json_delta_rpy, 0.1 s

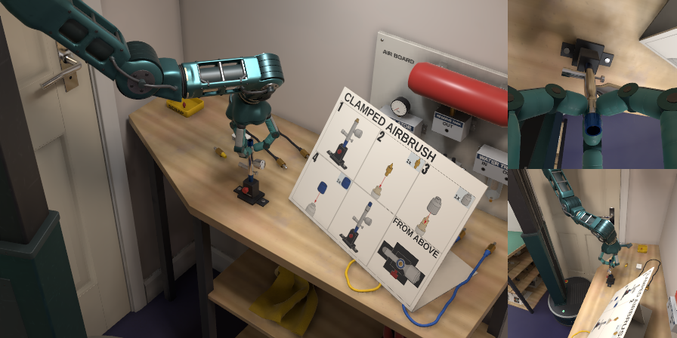R 353 -367 138, -6 -5 -100, -64 -76 7, 11, tips 0 -14 135, 11 7 136, -12 7 136. Camera -934 -701 1171, 75 19 -63, 24 -97 -1

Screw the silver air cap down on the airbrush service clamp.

{"arm": {"rotation": {"roll": -0.1, "pitch": 0.1, "yaw": -11.0}, "grip": 0.00}}
